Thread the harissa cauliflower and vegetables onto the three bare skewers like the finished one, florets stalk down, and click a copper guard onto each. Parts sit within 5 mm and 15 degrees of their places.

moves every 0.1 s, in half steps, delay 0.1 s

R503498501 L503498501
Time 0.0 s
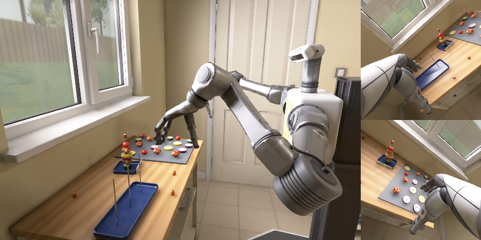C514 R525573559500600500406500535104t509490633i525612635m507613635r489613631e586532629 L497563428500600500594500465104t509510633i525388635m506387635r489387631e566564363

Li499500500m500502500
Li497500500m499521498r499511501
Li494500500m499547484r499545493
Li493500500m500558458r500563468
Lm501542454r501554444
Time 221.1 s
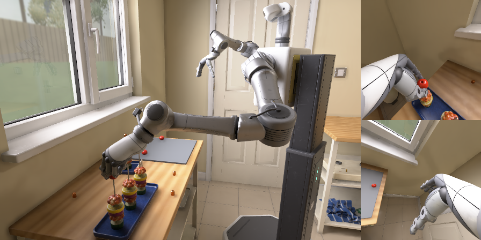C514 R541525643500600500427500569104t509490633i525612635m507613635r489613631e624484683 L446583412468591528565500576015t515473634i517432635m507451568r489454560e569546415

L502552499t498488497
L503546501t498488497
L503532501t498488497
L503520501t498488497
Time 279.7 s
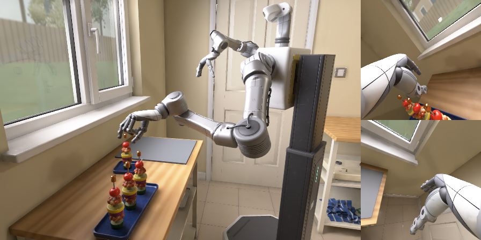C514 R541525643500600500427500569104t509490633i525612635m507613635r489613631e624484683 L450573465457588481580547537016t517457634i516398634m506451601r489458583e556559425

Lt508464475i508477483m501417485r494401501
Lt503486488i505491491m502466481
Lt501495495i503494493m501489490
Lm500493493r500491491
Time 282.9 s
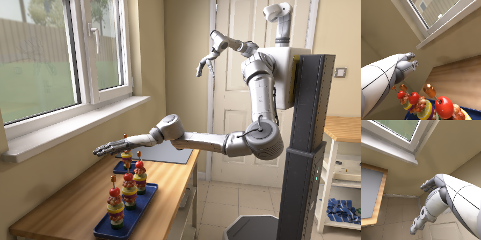C514 R541525643500600500428500569104t509490633i525612635m507613635r489613631e624484683 L445594445457588481581547536039t530395601i529346605m505334610r481343605e566560423

L500552489
L504536498
L504524500e500510509
L505522498e501506506
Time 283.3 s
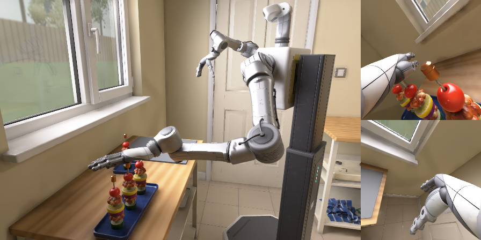C514 R540525643500600500428500569104t509490633i525612635m507613635r489613631e624484683 L444603440457588481580547536039t530395601i529346605m505334610r481343605e568565427

L505524496e501510508
L504528494
L504528494
hold
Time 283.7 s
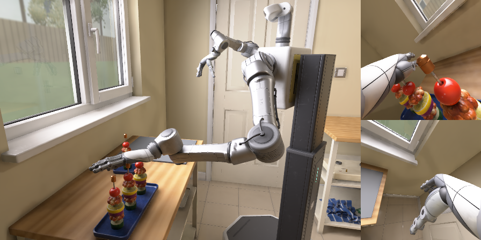C514 R541525643500600500427500569104t509490633i525612635m507613635r489613631e624484683 L444605440457588480581547536039t530395601i529346605m505334610r481343605e568565427

hold
hold
L500514496
L499496498
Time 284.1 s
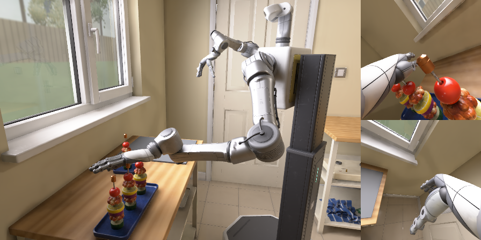C514 R541525643500600500427500569104t509490633i525612635m507613635r489613631e624484683 L444605440459589480581546536039t530395601i529346605m505334610r481343605e567564426

L497462497
L498430490e498466477
L494428457
L486450421
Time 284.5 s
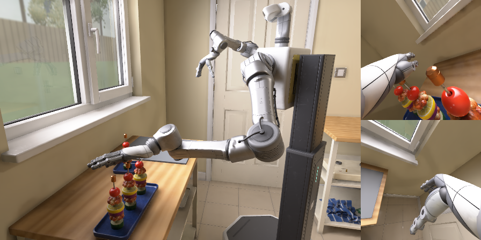C514 R540525643501600500427500569104t509490633i525612635m507613635r489613631e624484683 L443599439458589481581546536039t530395601i529346605m505334610r481343605e567561424

L479480395
L479506395e495478489
L486538425
L494556461
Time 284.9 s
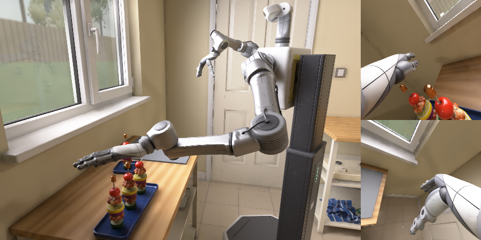C514 R541525643500600500427500569104t509490633i525612635m507613635r489613631e624484683 L439593421457588481581547537039t530395601i529346605m505334610r481343605e567553419

L500552489
L502536499
L504526498
L505522498
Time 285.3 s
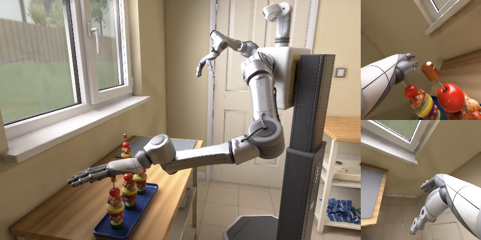C514 R540525643500600500427500569104t509490633i525612635m507613635r489613631e624484683 L438603416457588481580547537039t530395601i529346605m505334610r481343605e567559423

L506524495
L505528496
L505528496
hold
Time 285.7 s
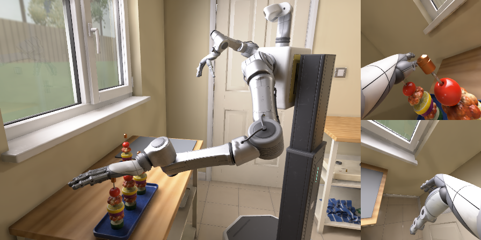C514 R541525643500600500427500569104t509490633i525612635m507613635r489613631e624484683 L438605416458588480581547536039t530395601i529346605m505334610r481343605e566560424

hold
hold
L500514496
L499498498
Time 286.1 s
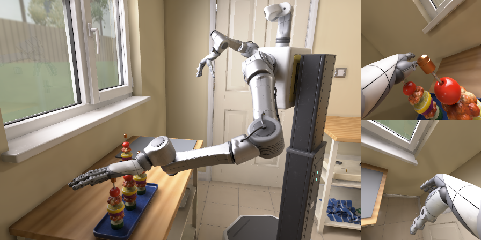C514 R541525643500600500427500569104t509490633i525612635m507613635r489613631e624484683 L438605416459589480582545535039t530395601i529346605m505334610r481343605e566559423

L499466498e507488490
L503428503e506460475
L516400517e511440466
L533392534e518436466
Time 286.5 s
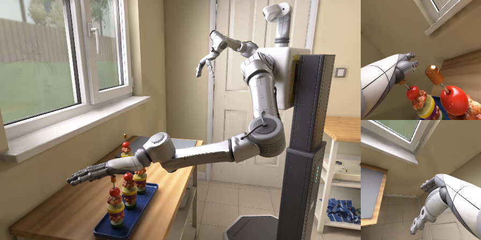C514 R540525642501600500428500569104t509490633i525612635m507613635r489613631e624484683 L438599416458589481581546537039t530395601i529346605m505334610r481343605e567555420

L542396545e521438469
L544404550e521442473
L544416548e520454480
L539426544e518484492
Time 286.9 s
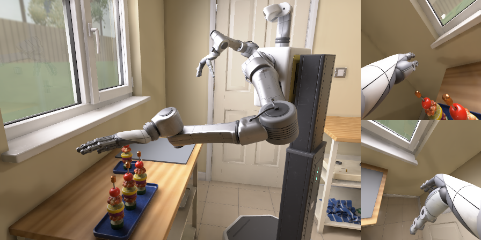C514 R541525643500600500428500569104t509490633i525612635m507613635r489613631e624484683 L445578424456588481580548537039t530395601i529346605m505334610r481343605e571542414

L532444532e509502500
L521464521e506514504
L511482510e502512504
Le499508503
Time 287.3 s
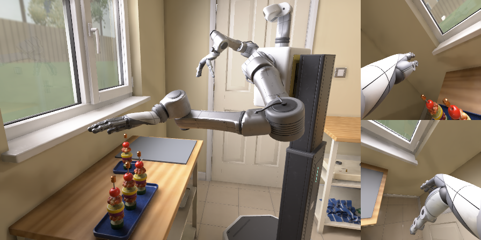C514 R541525643500600500428500569104t509490633i525612635m507613635r489613631e624484683 L451566430457588481580547537039t530395601i529346605m505334610r481343605e575541413

hold
hold
Lt499503503i500501502m500500501
Lt494523520i499510511m500507507r500503503
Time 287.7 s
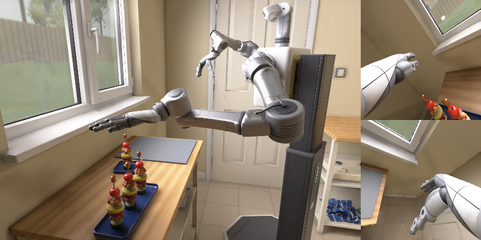C514 R540525643500600500427500569104t509490633i525612635m507613635r489613631e624484683 L451566431457588481580547537039t530395601i529346605m505334610r481343605e575542413

Lt487558534i497526522m501524518r502513512
Lt482593530i496536525m501542522r505522517
Lt484592513i497526516m501541516r506528518
Li499518509m501526508r505529515
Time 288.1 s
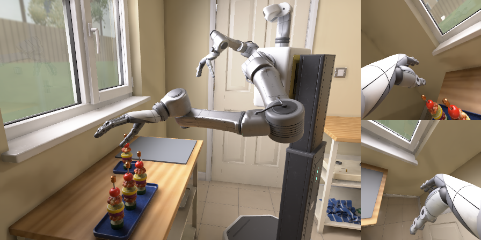C514 R541525643500600500427500569104t509490633i525612635m507613635r489613631e624484683 L451566431457588481580547537078t516465637i526375629m506367631r485360619e575542413

Lt496530495m501513502r503522509
Li500505502
hold
hold
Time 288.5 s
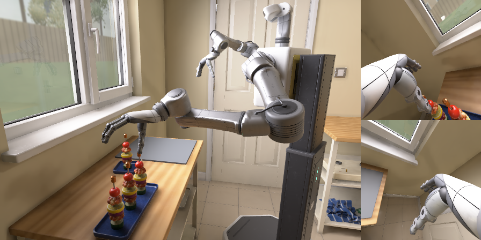C514 R541525643500600500427500569104t509490633i525612635m507613635r489613631e624484683 L451566431457588481580547537104t509510633i525387635m507387635r489387631e575542413

hold
hold
hold
hold
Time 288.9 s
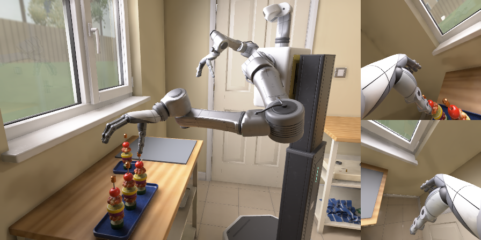C514 R541525643500600500427500569104t509490633i525612635m507613635r489613631e624484683 L451566431457588481580547537104t509510633i525387635m507387635r489387631e575542413

hold
hold
hold
hold
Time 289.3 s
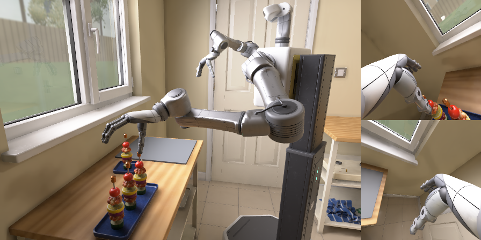C514 R541525643500600500427500569104t509490633i525612635m507613635r489613631e624484683 L451566431457588481580547537104t509510633i525387635m507387635r489387631e575542413

done
